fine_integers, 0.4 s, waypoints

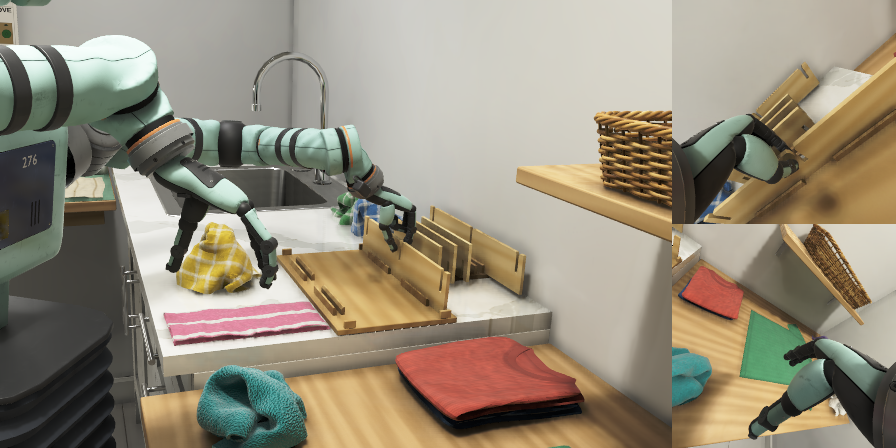R 463 -167 203, 0 0 -100, 100 0 0, 81, tips 13 -10 103, 18 89 104, 3 90 105. L 564 404 69, 8 0 -100, -80 -60 -6, 1, tips 13 -31 103, 13 -51 105, 5 -38 53. Base. Camera 721 -806 443, -21 94 -27, 97 23 3
46284,-16674,20318,-22205,-22199,28,8060,1259,-1033,10330,1784,8896,10429,338,8961,10529,56416,40383,6889,-27747,13926,-1101,81,1264,-3112,10344,1346,-5090,10503,531,-3816,5256,0,0,0

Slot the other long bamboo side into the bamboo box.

46295,-16679,20296,-22206,-22201,14,8060,1258,-1031,10331,1784,8896,10429,337,8960,10529,56440,40365,6892,-27749,13924,-1098,673,1255,-2624,10443,1246,-5283,10505,531,-3712,5691,12,-1,0
